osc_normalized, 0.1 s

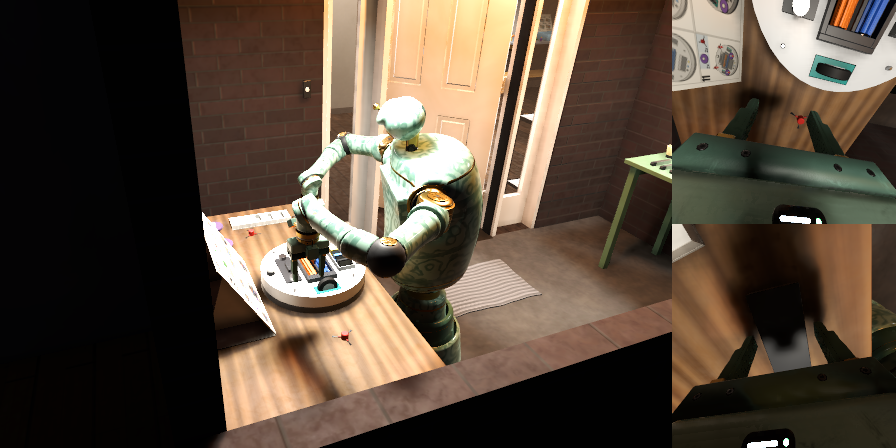R 397 -288 20, 1 0 -100, -99 -12 -1, 80. L 443 251 178, -1 0 -100, -97 -25 0, 68. Base. Camera 537 1465 1022, -12 -87 -49, -99 12 3

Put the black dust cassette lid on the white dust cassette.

[0.000, -0.003, -0.005, 0.000, 0.000, 0.000, -0.45, 0.000, 0.000, 0.000, 0.000, 0.000, 0.000, -0.24, 0.000, 0.000, 0.000]
